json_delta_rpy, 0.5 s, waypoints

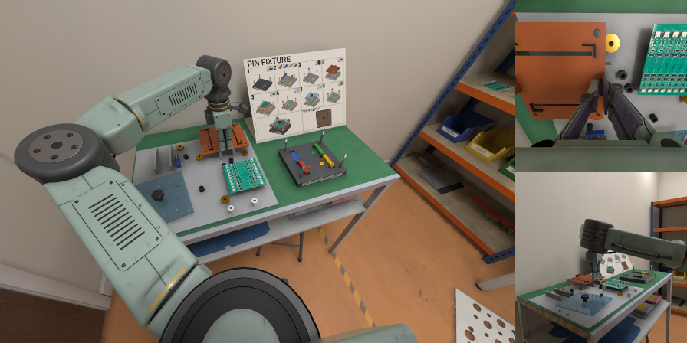R 773 -5 59, 0 0 -100, -99 -12 0, 5. Base. Camera 234 -15 503, 66 -13 -74, -19 -98 0

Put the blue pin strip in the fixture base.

{"arm": {"position": {"x": -0.1, "y": -0.1, "z": -4.6}, "rotation": {"roll": -0.1, "pitch": -0.3, "yaw": 0.0}, "grip": 0.38}}
